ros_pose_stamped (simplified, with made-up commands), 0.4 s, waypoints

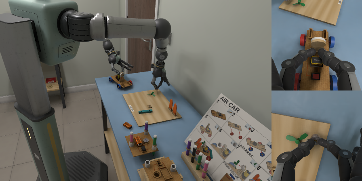R 578 -337 57, 3 6 -100, 94 -33 1, 6, tips 0 -13 145, 23 89 140, 0 10 147, -23 87 142. L 520 -50 93, -24 -73 -64, -95 31 0, 3, tips 0 11 145, 23 -101 131, 0 -9 146, -23 -101 131. Base. Camera -479 -930 743, 69 51 -52, 60 -80 2
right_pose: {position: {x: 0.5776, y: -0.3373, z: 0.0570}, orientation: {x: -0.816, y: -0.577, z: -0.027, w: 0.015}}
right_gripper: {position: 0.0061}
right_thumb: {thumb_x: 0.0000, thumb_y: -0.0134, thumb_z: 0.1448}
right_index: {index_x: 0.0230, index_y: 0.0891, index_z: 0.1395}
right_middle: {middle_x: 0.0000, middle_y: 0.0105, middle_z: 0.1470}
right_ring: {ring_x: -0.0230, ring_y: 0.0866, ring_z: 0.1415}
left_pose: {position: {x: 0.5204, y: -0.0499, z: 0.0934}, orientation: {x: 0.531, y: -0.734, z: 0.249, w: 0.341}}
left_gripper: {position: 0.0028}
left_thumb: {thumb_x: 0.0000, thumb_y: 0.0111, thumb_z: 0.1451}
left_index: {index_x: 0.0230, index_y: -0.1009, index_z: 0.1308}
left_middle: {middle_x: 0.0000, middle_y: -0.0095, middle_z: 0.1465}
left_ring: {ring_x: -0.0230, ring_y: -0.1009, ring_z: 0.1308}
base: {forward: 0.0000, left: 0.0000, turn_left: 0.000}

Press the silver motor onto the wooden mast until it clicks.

right_pose: {position: {x: 0.5502, y: -0.2722, z: 0.0706}, orientation: {x: -0.786, y: -0.559, z: -0.213, w: 0.155}}
right_gripper: {position: 0.0000}
right_thumb: {thumb_x: 0.0000, thumb_y: -0.0040, thumb_z: 0.1404}
right_index: {index_x: 0.0230, index_y: 0.0816, index_z: 0.1434}
right_middle: {middle_x: 0.0000, middle_y: -0.0053, middle_z: 0.1396}
right_ring: {ring_x: -0.0230, ring_y: 0.0892, ring_z: 0.1396}
left_pose: {position: {x: 0.5195, y: -0.0506, z: 0.0938}, orientation: {x: 0.531, y: -0.734, z: 0.249, w: 0.340}}
left_gripper: {position: 0.0034}
left_thumb: {thumb_x: 0.0000, thumb_y: 0.0110, thumb_z: 0.1451}
left_index: {index_x: 0.0230, index_y: -0.1030, index_z: 0.1292}
left_middle: {middle_x: 0.0000, middle_y: -0.0097, middle_z: 0.1466}
left_ring: {ring_x: -0.0230, ring_y: -0.1030, ring_z: 0.1292}
base: {forward: 0.0000, left: 0.0001, turn_left: 0.000}
